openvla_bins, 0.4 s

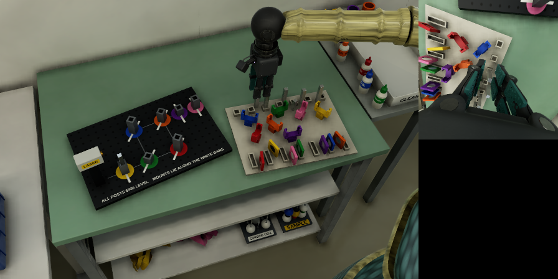R 149 -151 1235, 1 58 81, -25 -79 57, 24. Camera 1849, -1 -58 -81

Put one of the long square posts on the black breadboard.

158 122 149 129 131 132 55
